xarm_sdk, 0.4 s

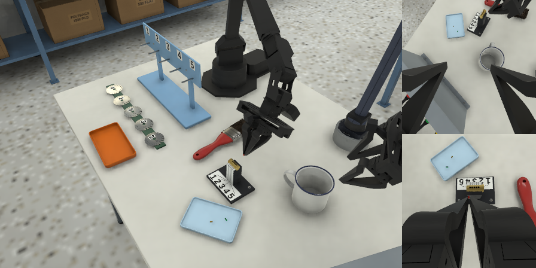R 334 -93 901, 53 4 -85, -3 -100 -6, 2. L 313 142 1025, 25 -48 -84, -93 -37 -7, 66. Camera 753 295 1472, -43 -60 -67, -79 61 -4
right.set_servo_cartesian([334.2, -93.2, 900.9, -175.8, -31.6, -3.7])
right.set_gripper_position(26)
left.set_servo_cartesian([313.3, 142.0, 1025.0, -175.5, -32.4, -70.7])
left.set_gripper_position(850)

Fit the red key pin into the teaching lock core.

right.set_servo_cartesian([347.3, -99.6, 893.6, -176.8, -31.4, -5.2])
right.set_gripper_position(0)
left.set_servo_cartesian([313.2, 142.1, 1024.9, -175.5, -32.3, -70.7])
